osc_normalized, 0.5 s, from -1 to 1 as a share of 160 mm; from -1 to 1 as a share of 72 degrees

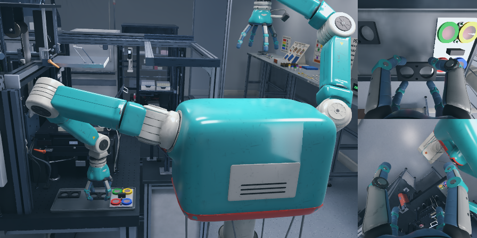R 329 -131 617, 0 0 -100, 0 100 0, 126, tips 0 -73 123, 72 0 123, 0 72 123, -72 0 123. L 291 452 53, 0 0 -100, 66 -75 1, 62, tips 0 37 123, 38 0 123, 0 -38 123, -38 0 123. Base. Camera -838 365 740, 93 -17 -32, -17 -99 4

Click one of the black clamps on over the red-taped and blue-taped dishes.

[0.000, 0.000, 0.000, 0.000, 0.000, 0.000, -1.00, 0.000, 0.000, 0.000, 0.000, 0.000, 0.000, 0.000, 0.000, 0.000, 0.000, 0.000, 0.000, -0.031, -0.463, -0.004, 0.000, 0.000, 0.000, 0.25, 0.000, 0.000, 0.000, 0.000, 0.000, 0.000, 0.000, 0.000, 0.000, 0.000, 0.000, 0.000, 0.000, 0.000, 0.000]
